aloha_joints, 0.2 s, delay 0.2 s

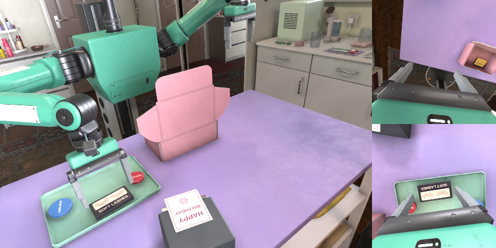R joints 100 59 -99 97 -95 77 -140, 656 -371 850, 26 0 -96, -2 -100 0, 108. L joints 135 41 -114 93 123 -96 47, 563 237 1084, 0 0 -100, 0 -100 0, 110. Torso joints 461. Base. Camera 1146 -479 1276, -69 52 -49, 64 77 -8
[2.357, 0.710, -1.982, 1.631, 2.147, -1.678, 0.828, 1.00, 1.738, 1.024, -1.729, 1.693, -1.660, 1.335, -2.435, 0.98, 0.461, 0.000, 0.000, 0.000]

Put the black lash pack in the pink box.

[2.357, 0.710, -1.982, 1.631, 2.147, -1.678, 0.828, 1.00, 1.695, 1.025, -1.741, 1.695, -1.690, 1.290, -2.425, 0.98, 0.461, 0.000, 0.000, 0.000]
